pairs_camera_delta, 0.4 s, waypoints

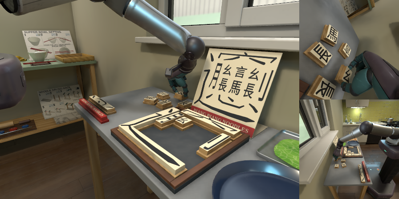R 134 -29 775, 34 77 54, -58 -28 77, 22, tips 15 20 124, 15 71 125, 7 44 64, -10 41 57, -21 40 52. Base. Camera 288, -1 -94 -35

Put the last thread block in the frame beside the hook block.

position x=-9 y=-9 z=-97 rotation rx=+0.2 ry=+20.4 rz=+7.4 grip=-14 thumb thumb_x=+1 thumb_y=+14 thumb_z=-2 index index_x=+1 index_y=-14 index_z=-3 middle middle_x=+0 middle_y=+1 middle_z=-2 ring ring_x=+0 ring_y=+0 ring_z=-1 little little_x=+0 little_y=+0 little_z=+0 | base forward=+0 left=+1 turn_left=+0.0
